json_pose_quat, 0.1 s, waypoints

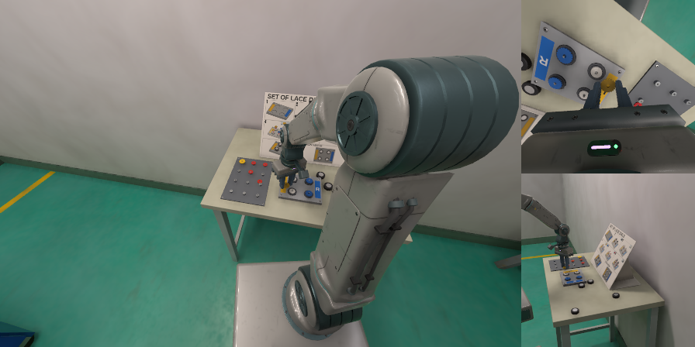R 419 32 57, 0 0 -100, -37 93 0, 27. Base. Camera 2 147 582, 67 -3 -74, -4 -100 0
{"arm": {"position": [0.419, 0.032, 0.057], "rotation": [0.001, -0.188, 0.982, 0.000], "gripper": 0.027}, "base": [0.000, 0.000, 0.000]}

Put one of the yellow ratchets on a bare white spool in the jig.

{"arm": {"position": [0.416, 0.017, 0.059], "rotation": [0.001, -0.038, 0.999, 0.000], "gripper": 0.021}, "base": [0.000, 0.000, -0.001]}
